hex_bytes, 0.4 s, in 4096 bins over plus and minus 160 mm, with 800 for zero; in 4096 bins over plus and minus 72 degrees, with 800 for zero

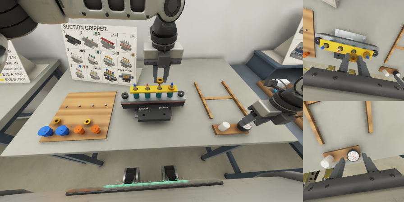R 390 367 178, 0 100 0, 100 0 5, 53. L 33 249 300, 0 100 0, 100 0 5, 24. Base. Head -3 52. Camera 426, 0 79 61, 100 0 0

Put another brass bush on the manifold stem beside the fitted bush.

8008008008008008008498018008C0800800800D78800800800800800
